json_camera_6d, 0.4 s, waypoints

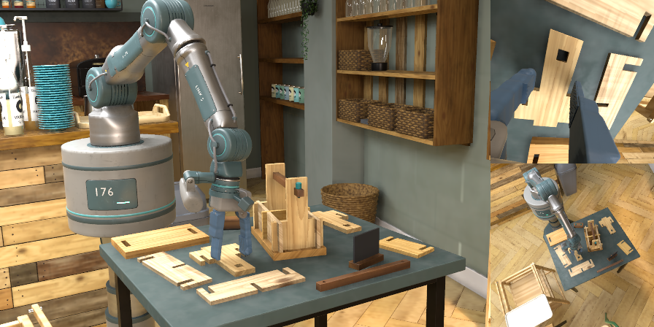R -61 204 1305, -11 99 12, -88 -4 -48, 60. Base. Camera 481, -3 -98 -19
{"arm": {"position": [-0.061, 0.204, 1.305], "rotation": [0.470, 0.159, -0.868, -0.876, -0.036, -0.481], "gripper": 0.060}, "base": [0.000, 0.000, 0.000]}

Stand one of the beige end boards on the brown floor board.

{"arm": {"position": [-0.059, 0.218, 1.309], "rotation": [0.471, 0.155, -0.868, -0.876, -0.035, -0.482], "gripper": 0.060}, "base": [0.000, 0.000, 0.000]}
